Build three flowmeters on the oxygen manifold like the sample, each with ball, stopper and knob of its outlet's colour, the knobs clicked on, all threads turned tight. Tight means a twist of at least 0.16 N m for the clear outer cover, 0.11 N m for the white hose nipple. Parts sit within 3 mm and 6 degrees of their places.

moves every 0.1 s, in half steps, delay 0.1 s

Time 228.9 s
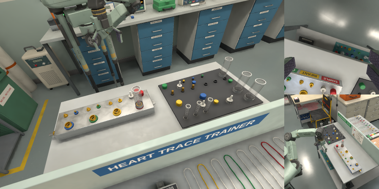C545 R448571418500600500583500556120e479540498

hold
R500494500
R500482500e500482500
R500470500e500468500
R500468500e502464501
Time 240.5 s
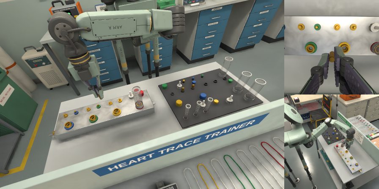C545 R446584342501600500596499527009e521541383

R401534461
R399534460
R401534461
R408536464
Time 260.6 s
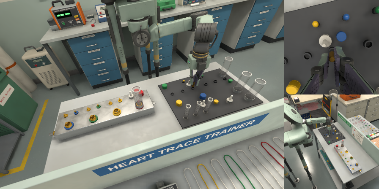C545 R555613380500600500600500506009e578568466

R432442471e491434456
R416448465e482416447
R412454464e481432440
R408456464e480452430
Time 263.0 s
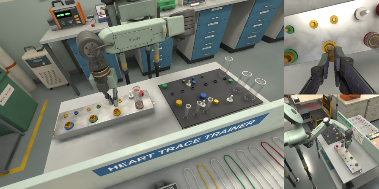C545 R459597341501600500600499506009e534545388

hold
R500502500
hold
R500502500
R500514500502500500500
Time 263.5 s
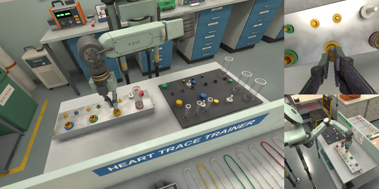C545 R457601340500600500600500506009e534547387

R500528500506500501500
R500530500
R500522500
R500516502
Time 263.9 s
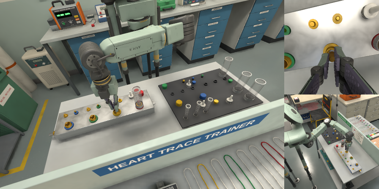C545 R457604340500600503600500506009e534549386

R500516500
R502514500
R502516500
R502516500
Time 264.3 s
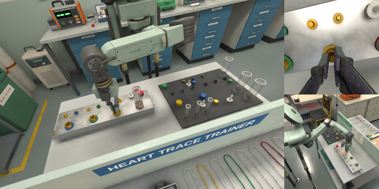C545 R457608341500600502600500506009e535550386

R500518500
hold
R500516500
R502510500
R502504500
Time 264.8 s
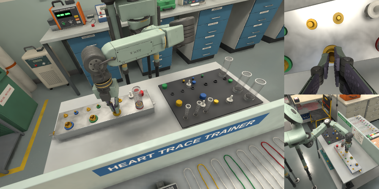C545 R457608341500600502600500506009e535551386

R500502500
hold
hold
R500502500500500498511
hold
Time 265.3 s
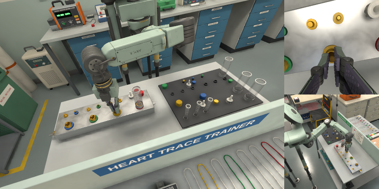C545 R457608341500600502600500506009e535551386

hold
hold
hold
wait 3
R504486501
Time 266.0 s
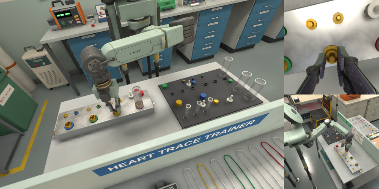C545 R457608341501600502600499506020e534550385

R508470501500498500500
R516444500500494500500
R524424502500492500500
R532408503500490500500
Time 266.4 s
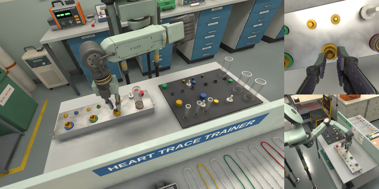C545 R459602341501600502600499507020e535548387

R538404504500488500519e511452532
R550412506500484500500e517454537
R560430505500482500500
R576460508500476500500
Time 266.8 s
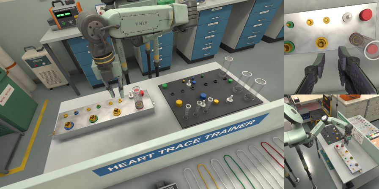C545 R467583342500600502599500516028e538538394

R592486508500470498500
R604506510500466498500
R608514510500466498500
R606518510500466500500
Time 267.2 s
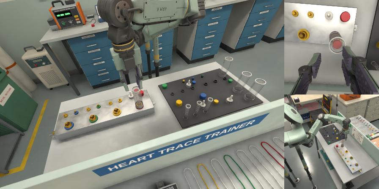C545 R482578343500600502594499533039e548537404

R606520510500466500500e547506562
R606522510500466498500
R608524510500466498500
R606524510500466498500
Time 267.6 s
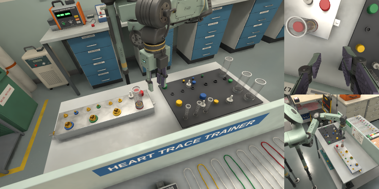C545 R507582345500600501582499558039e559539417

R608524510500464498500
R606524510500466500500
R608524510498466500500
R608524510498466498500
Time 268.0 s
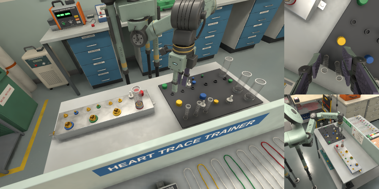C545 R530587348500600501565499576039e566542428

R606524510500466498500
R606524510500466498500e513508534
R606524510498466498500e511508532
R608526510498466498500e512512528
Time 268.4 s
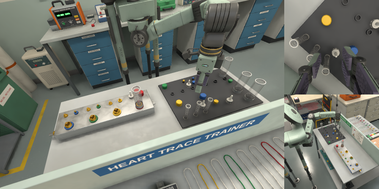C545 R552592350500600501544499590039e570545437

R606530510500466500500e511516522
R604532510500466500500
R600536509498468498500
R588538509498472498500
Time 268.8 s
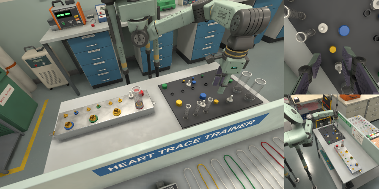C545 R574598352499600501520499598039e572548441

R572540507500476500500
R548536503500484500500
R526526502498492498500
R510514502
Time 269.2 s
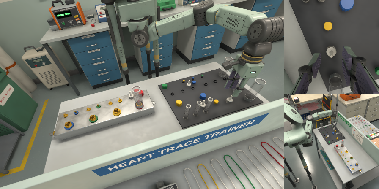C545 R590606353499600500503500600039e574553442

hold
hold
hold
hold
R500526498
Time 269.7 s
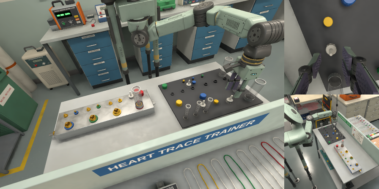C545 R591608354500600500502500600039e574554443

R501550496
R501560496
R500550498
R500534500
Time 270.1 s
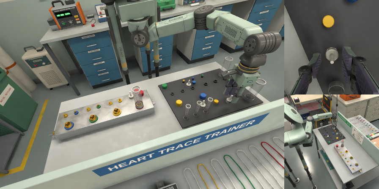C545 R591616353500600500502500600039e575558442

R502518502
R502508500
R500502500
hold
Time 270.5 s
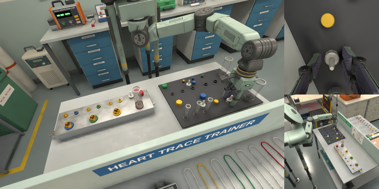C545 R591621353500600500502500600039e576560443

R500500500500500500478
hold
hold
hold
hold
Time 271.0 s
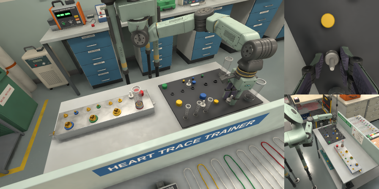C545 R591621353500600500502500600027e576560442

hold
hold
hold
R500500500500500500490
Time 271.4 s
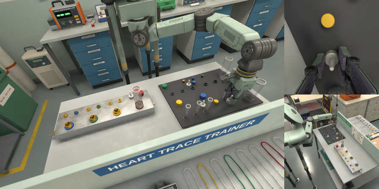C545 R591621353500600500502500600025e576560442

hold
hold
hold
hold
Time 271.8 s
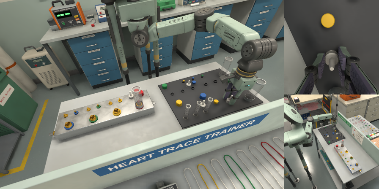C545 R591621353500600500502500600024e576560442

R494488499500498500500
R486472500500494500500
R468452499500488500500
R450440498502484500500
R430430495502478500500
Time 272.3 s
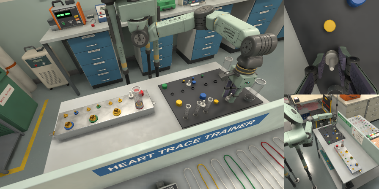C545 R588616353500600499497501600024e575557443

R418432494500474502500
R412432493500470502500
R410436494500470502500
R406446494500468500500e486470486
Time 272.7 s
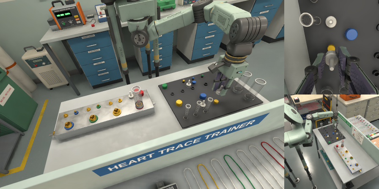C545 R574603352500600500482500598024e572548442

R400456493500466500500e489484478
R396466492502466502500e486482474
R394474494502464502500e487490468
R390476493500464502500e487496464
